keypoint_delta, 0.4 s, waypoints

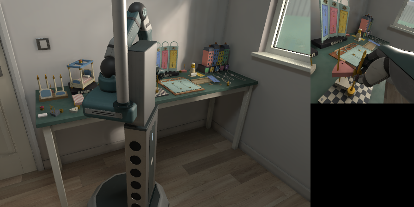R 36 554 1535, -12 87 47, 81 -19 55, 13, tips 16 30 124, 22 57 125, 5 59 126. Base. Camera 1479, 1 45 89, 100 -3 0

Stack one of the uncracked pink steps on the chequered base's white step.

R499505500510498508489502494t502522493i498485493m500489495 B500500500
